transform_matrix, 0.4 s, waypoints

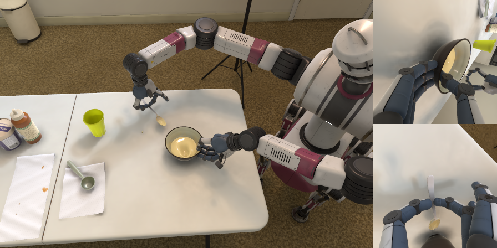R 581 -627 48, -10 9 -99, -98 15 11, 2, tips 0 -14 128, 23 80 144, 0 5 132, -23 80 144. L 606 -311 56, 24 -66 -71, 24 -67 70, 2, tips 0 12 145, 23 -4 145, 0 -8 146, -23 -6 146. Camera 1088 12 967, -47 -39 -79, -66 75 2
right matrix: -0.162 -0.982 -0.099 0.581 -0.984 0.153 0.089 -0.627 -0.072 0.112 -0.991 0.048; gripper: 0.002; thumb: 0.000 -0.014 0.128; index: 0.023 0.080 0.144; middle: 0.000 0.005 0.132; ring: -0.023 0.080 0.144
left matrix: 0.941 0.241 0.239 0.606 0.339 -0.669 -0.661 -0.311 0.001 0.703 -0.711 0.056; gripper: 0.002; thumb: 0.000 0.012 0.145; index: 0.023 -0.004 0.145; middle: 0.000 -0.008 0.146; ring: -0.023 -0.006 0.146

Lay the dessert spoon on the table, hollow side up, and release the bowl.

right matrix: -0.171 -0.980 -0.104 0.571 -0.976 0.154 0.152 -0.621 -0.132 0.128 -0.983 0.007; gripper: 0.000; thumb: 0.000 -0.009 0.125; index: 0.023 0.078 0.145; middle: 0.000 -0.007 0.123; ring: -0.023 0.079 0.145
left matrix: 0.941 0.239 0.241 0.606 0.339 -0.665 -0.665 -0.311 0.001 0.707 -0.707 0.057; gripper: 0.000; thumb: 0.000 -0.002 0.138; index: 0.023 0.001 0.143; middle: 0.000 0.004 0.140; ring: -0.023 -0.002 0.145
